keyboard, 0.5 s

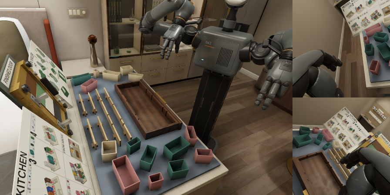R 147 304 851, 0 100 -1, -60 -1 -80, 96, tips 17 -13 122, 29 106 124, 6 107 125, -13 40 66. L 443 317 515, 0 100 -1, 60 1 80, 96, tips 17 13 122, 29 -106 123, 6 -107 125, -13 -40 67. Base. Camera 632, 4 56 83, 100 -7 0

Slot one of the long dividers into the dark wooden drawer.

B 106 0 0.3
